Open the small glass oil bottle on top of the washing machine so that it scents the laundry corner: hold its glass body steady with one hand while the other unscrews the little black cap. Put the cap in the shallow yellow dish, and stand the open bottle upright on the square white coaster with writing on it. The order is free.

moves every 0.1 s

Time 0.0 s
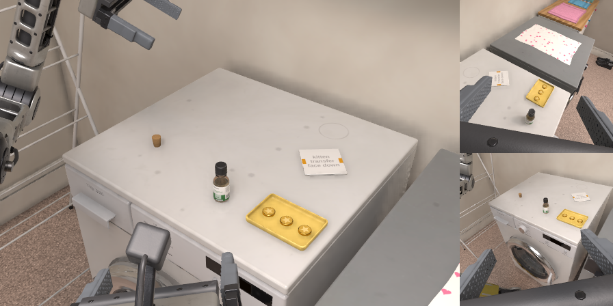C536 R484595332500541591599487505110e481637250 L474581450586546476471504404110e397622461

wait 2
L501500500
L501501499500501500500
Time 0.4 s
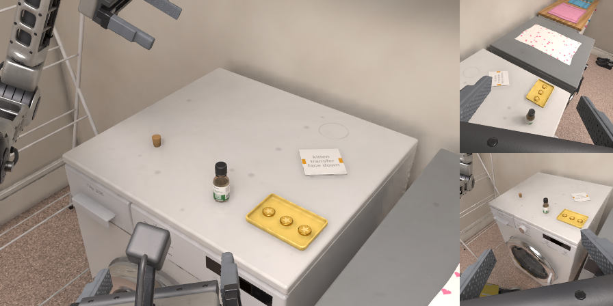C536 R484595332500541591599487505110e481637250 L474581450586545476471504404110e397622461

L502503499501502500500
L503504499501502501500e503503500
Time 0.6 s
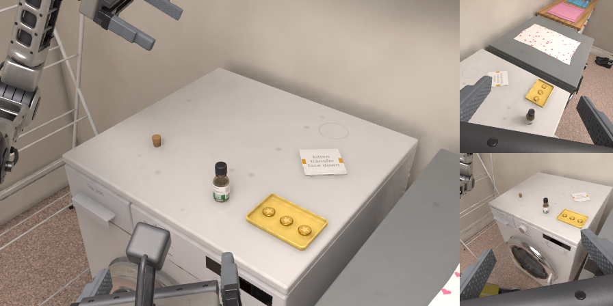C536 R484595332500541591599487505110e481637250 L475582450585546475469505405110e397622461

L505504498501503501500e506501501
L506505497501504501500e506501501
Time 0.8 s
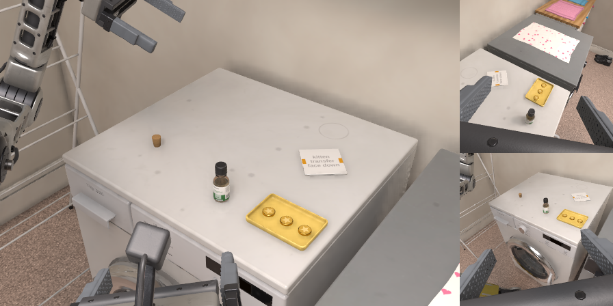C536 R484595332500541591599487505110e481637250 L476583450584547473467505406110e398622461

L506506496502504501500e505502500
L507506496502504501500e506502500
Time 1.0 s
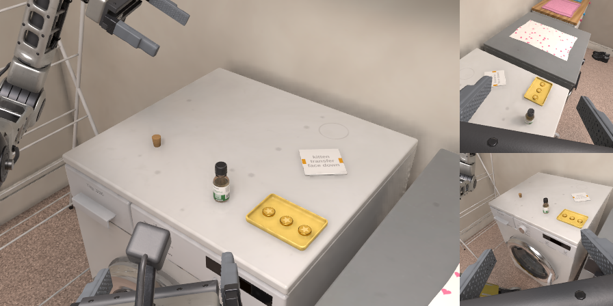C536 R484595332500541591599487505110e481637250 L477584449583548471465506407110e400623462

L508508495502505501500e507503500
L509509494503506501500e508504500
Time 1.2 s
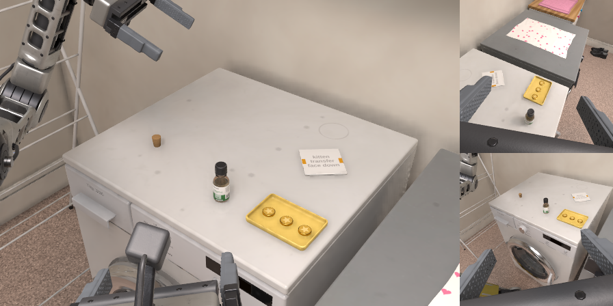C536 R484595332500541591599487505110e481637250 L479586448582549469461507408110e401623462

L509509493503507501500e509503500
L510509492503508501500e509503500
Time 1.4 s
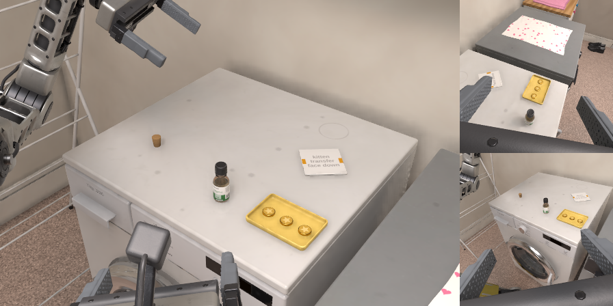C536 R484595332500541591599487505110e481637250 L481588446580550466456509410110e403624462

L511509491504508501500e510500501
L512510490504509501500e511500501
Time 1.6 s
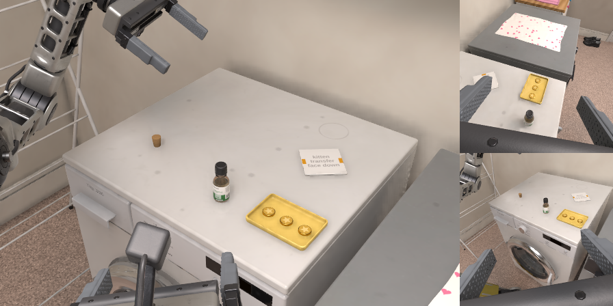C536 R484595332500541591599487505110e481637250 L483590444577552463451511414110e405624462

L512510489505510501500e513502500
L512510488505510501500e513501500
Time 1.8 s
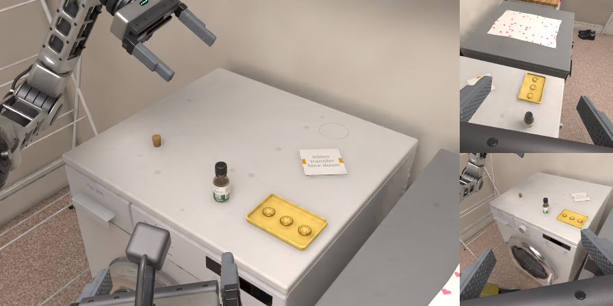C536 R484595332500541591599487505110e481637250 L486592442574554459444514418110e408624462

L512510487505510501500e513500500
L513511486506511501500e514499500
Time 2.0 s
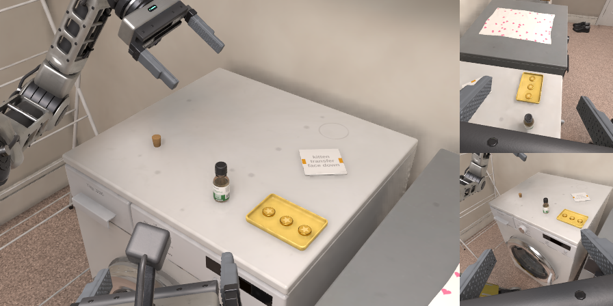C536 R484595332500541591599487505110e481637250 L489594439570556455438516423110e411624462

L513511485507512500500e514498500
L512511484507512500500e516498499
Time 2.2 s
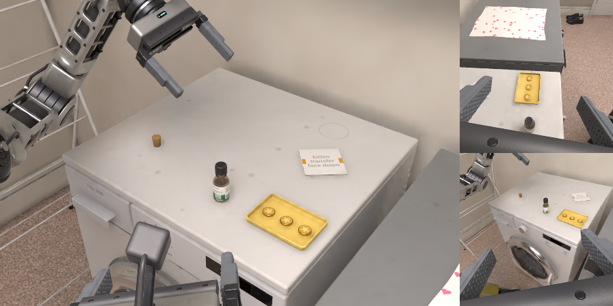C536 R484595332500541591599487505110e481637250 L492597436565559452431520430110e414623462

L512510483507512501500e515495500
L511510483508513501500e515494500
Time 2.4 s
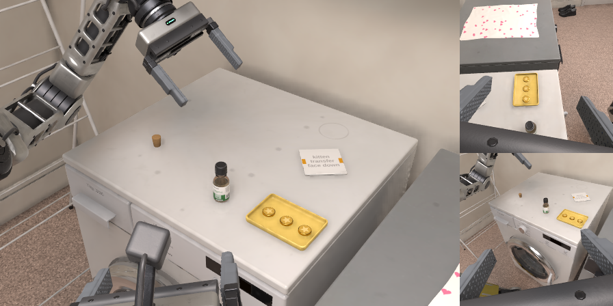C536 R484595332500541591599487505110e481637250 L494599432560562450425523438110e417622462

L511510484508513500500e516495499
L510510484508513500500e515494499
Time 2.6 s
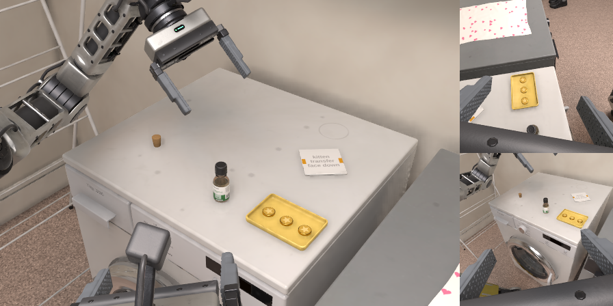C536 R484595332500541591599487505110e481637250 L497601428555565448419526448110e421621462

L510511484509513500500e515491499
L509510484510513500500e514491499
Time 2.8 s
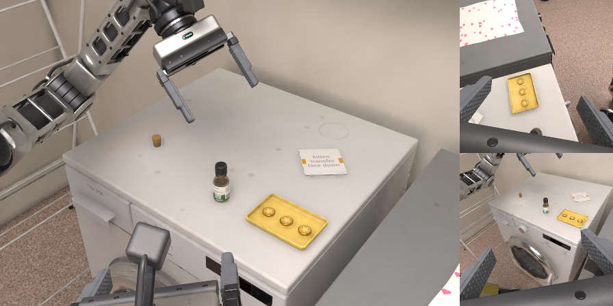C536 R484595332500541591599487505110e481637250 L499604425549569447414529458110e424619461

L508510485510513501500e514488499
L506511487510513501500e510486500
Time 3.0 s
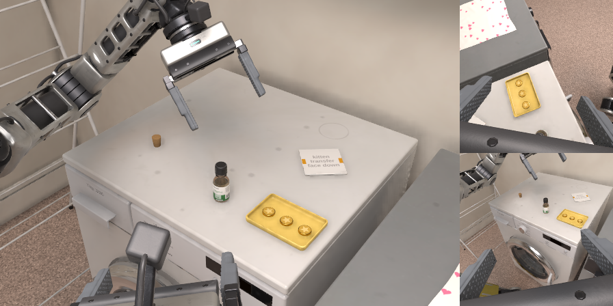C536 R484595332500541591599487505110e481637250 L501606421544573448410532469110e427617461

L506511489510513501500e509486500
L505510490510513501500e510487499
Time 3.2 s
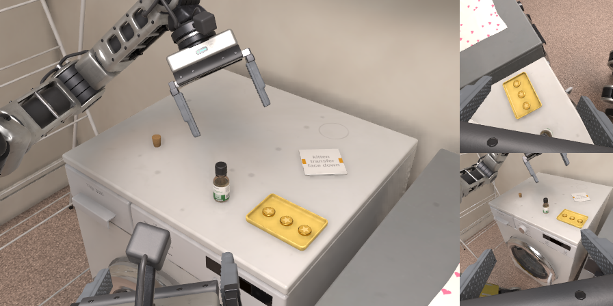C536 R484595332500541591599487505110e481637250 L502608419538578450408533481110e429614461

L504510492510512501500e509485499
L503510494511511501500e508484499
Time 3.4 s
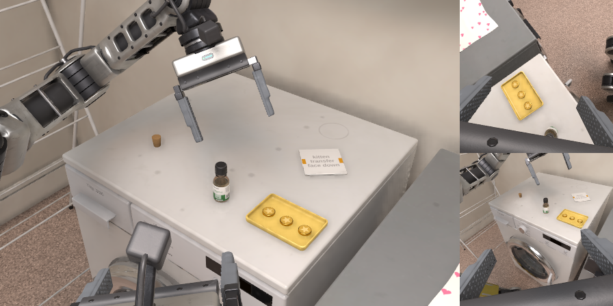C536 R484595332500541591599487505110e481637250 L503611417533582453406533492110e431611461

L503509497511511501500e507485499
L502509499510511502500e507484499
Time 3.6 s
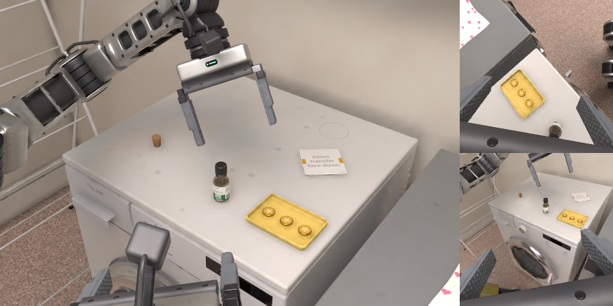C536 R484595332500541591599487505110e481637250 L503613416528586457406533503110e433607461

Re500499500 L501509501510510502500e504484499
L500508503510509502500e503485498
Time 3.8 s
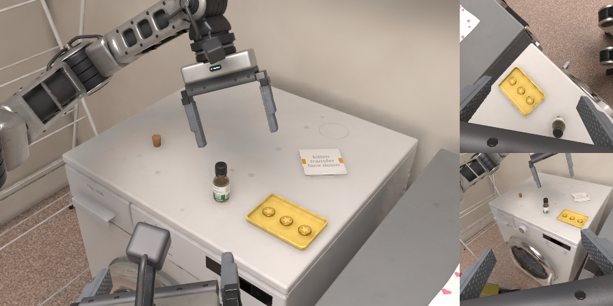C536 R484595332500541591599487505110e481637250 L504615416524589462406530513110e434604460

L500507505510509502500e503484498
L499507508510508502500e500484499
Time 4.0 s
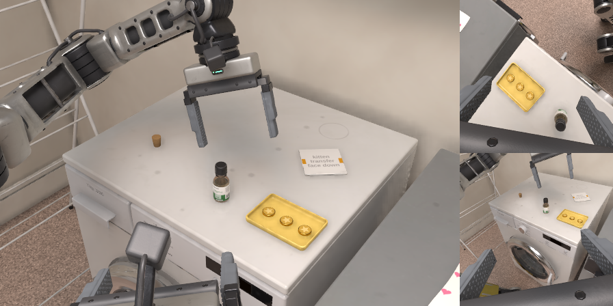C536 R484595332500541591599487505110e481637250 L504616417520592467406528522110e435600460

L498507509510507502500e499485499
L498506511509507503500e499486499
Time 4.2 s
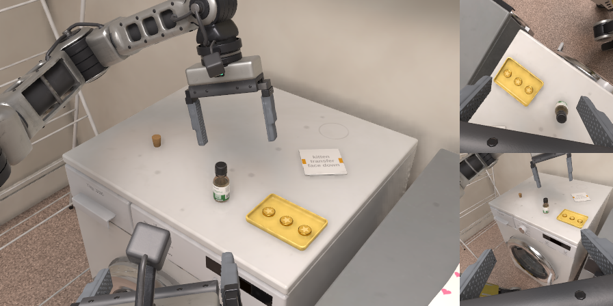C536 R484595332500541591599487505110e481637250 L503618419517595473407524529110e434597460

L498505512508506503500e498486499
L497504512508505503500e497486499
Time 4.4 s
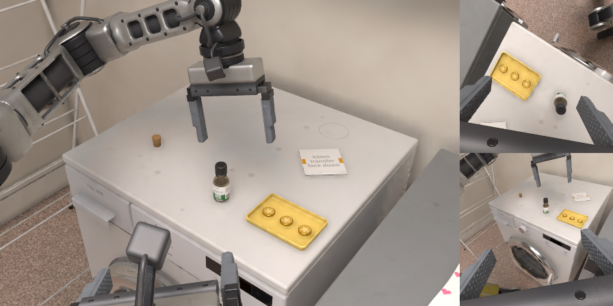C536 R484595332500541591599487505110e481637250 L503619422513597478408520535110e434594460

L496503513507505503500e497487499
L496503514507505503500e496488499
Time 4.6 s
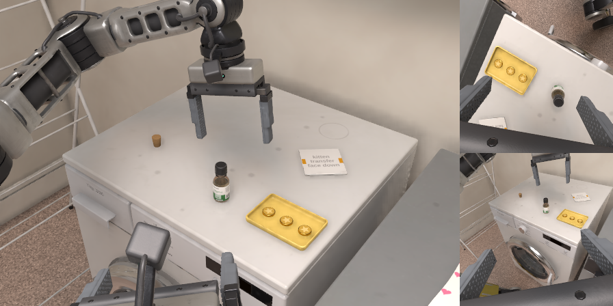C536 R484595332500541591599487505110e481637250 L502620425510598483409516539110e434591459

L495503514506504503500e496489499
L495502513506503503500e496490499
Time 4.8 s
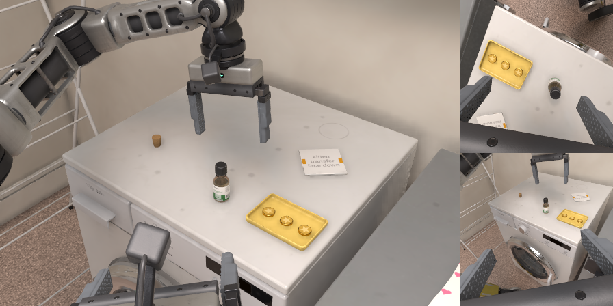C536 R484595332500541591599487505110e481637250 L501620428508599488410512543110e433589459

L495501513505502502500e496490499
L495501513505502502500e496491499
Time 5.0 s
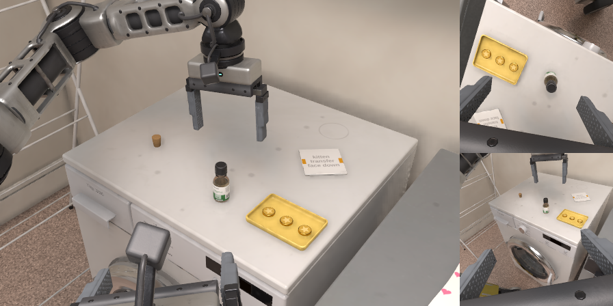C536 R484595332500541591599487505110e481637250 L500621431506599491411509545110e432587459

L495500513504502502500e496492499
L496500511504502502500e497493499
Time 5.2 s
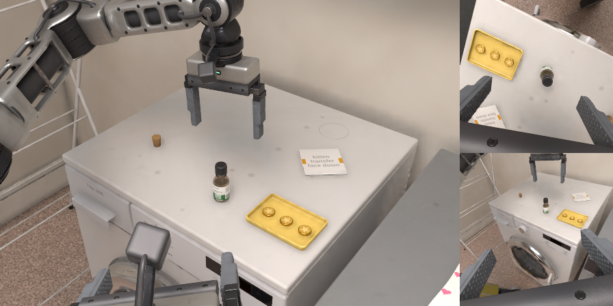C536 R484595332500541591599487505110e481637250 L499621434504600495412506546110e431585459

L496500510503501502500e497493499
L496501509503501502500e497493499
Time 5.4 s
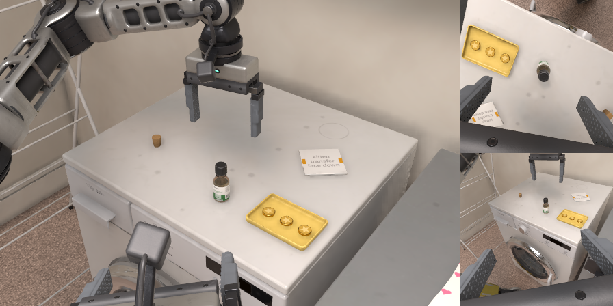C536 R484595332500541591599487505110e481637250 L498621436502600497412503547110e430583459

L496500508502501502500e497496500
L497500506e498498500
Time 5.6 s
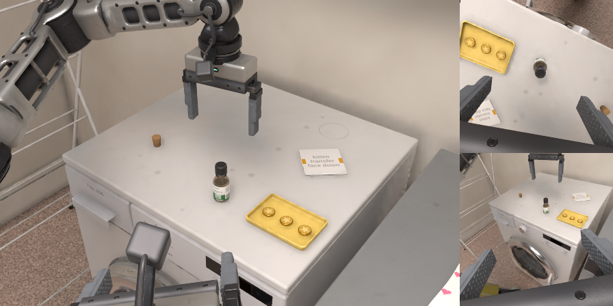C536 R484595332500541591599487505110e481637250 L497621437501600499412501548110e429582459

L498500505501500501500e498498500
L499500503e498499500
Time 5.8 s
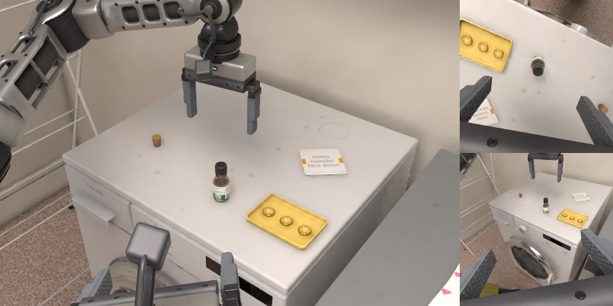C536 R484595332500541591599487505110e481637250 L497621439500600499412501548110e429582459

L499500502501501500500e499499500
hold
